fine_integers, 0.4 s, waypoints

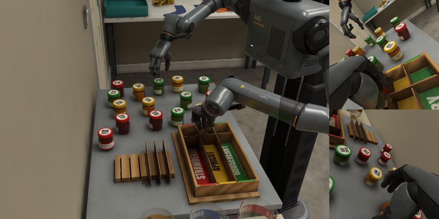R 402 -339 155, 0 0 -100, 88 47 0, 63, tips 16 7 123, 27 86 124, 6 87 124, -13 40 67. L 408 57 93, -3 -7 -100, 8 99 -7, 13, tips 16 -32 123, 25 -61 125, 6 -62 124, -13 -40 66. Camera 956 889 793, -36 -77 -53, -91 42 0
40236,-33885,15506,-16170,-26922,-62,6298,1646,699,12319,2718,8643,12444,560,8652,12435,-1310,4015,6662,40795,5740,9341,-1333,-31061,1077,1319,1650,-3194,12323,2480,-6143,12479,560,-6185,12433,-1309,-3993,6602

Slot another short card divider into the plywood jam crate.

40255,-33891,15494,-16190,-26898,-78,6314,1659,709,12322,2759,8659,12445,560,8699,12427,-1312,4015,6673,48826,6368,9546,5780,-30624,801,1400,1661,-3224,12328,2488,-6151,12482,560,-6105,12431,-1319,-4019,6589
